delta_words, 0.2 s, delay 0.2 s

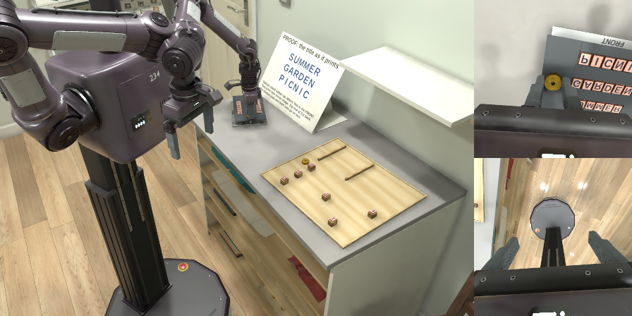R -129 578 812, 0 100 0, -59 0 -81, 110. L 14 949 1510, 0 100 0, -13 0 99, 27. Base. Camera 1004, -3 62 79, 100 4 0

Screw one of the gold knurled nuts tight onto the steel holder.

R right 0 tipaway 0 L right 0 cw 53 close 11 B500500500
